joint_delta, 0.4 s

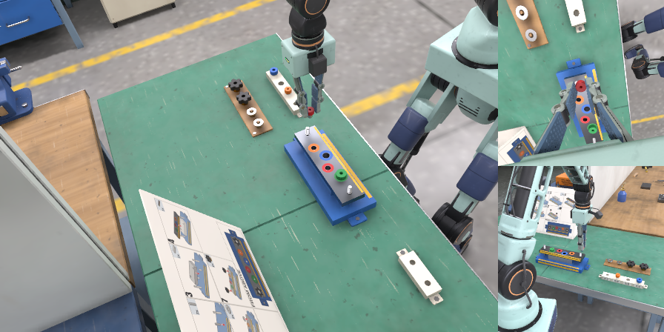R joints 34 21 18 108 -8 52 -88, 458 -151 137, 0 0 -100, -97 24 0, 19. Torso joints 328. Camera 927 397 841, -28 -56 -78, -79 59 -13

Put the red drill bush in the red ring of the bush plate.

R393524520457487523628481
